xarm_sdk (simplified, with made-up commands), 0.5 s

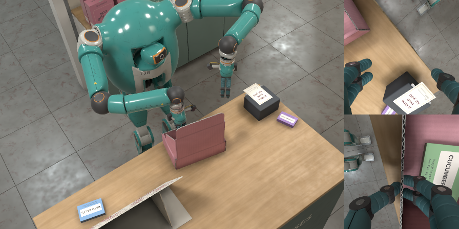R 475 -38 57, -1 0 -100, 100 -1 -1, 0, tips 0 -7 145, 12 7 146, -12 6 146. L 437 221 166, 0 0 -100, -81 58 0, 92, tips 0 56 145, 12 -54 147, -12 -54 147. Base. Camera 1451 -442 1459, -59 23 -77, 45 89 -8
right.set_servo_cartesian([475.3, -38.4, 56.8, -179.7, 0.2, 89.5])
right.set_gripper_position(0)
right.move_thumb(0.0, -7.5, 144.6)
right.move_index(11.5, 7.5, 146.3)
right.move_middle(-11.5, 6.0, 145.8)
left.set_servo_cartesian([437.2, 220.6, 166.4, -179.9, 0.1, -125.6])
left.set_gripper_position(623)
left.move_thumb(0.0, 55.6, 145.3)
left.move_index(11.5, -54.1, 146.7)
left.move_middle(-11.5, -54.0, 146.6)
base.move(0.0, 0.0, 0.0)

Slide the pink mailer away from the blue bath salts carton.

right.set_servo_cartesian([475.4, -0.2, 56.8, -180.0, -0.2, 90.1])
right.move_thumb(0.0, 13.2, 132.5)
right.move_index(11.5, -10.1, 138.0)
right.move_middle(-11.5, -9.1, 138.2)
left.set_servo_cartesian([437.1, 220.6, 166.3, -179.9, 0.0, -125.6])
left.set_gripper_position(626)
left.move_thumb(0.0, 55.7, 144.9)
left.move_index(11.5, -54.4, 146.7)
left.move_middle(-11.5, -54.3, 146.6)
base.move(0.2, 0.0, 0.0)
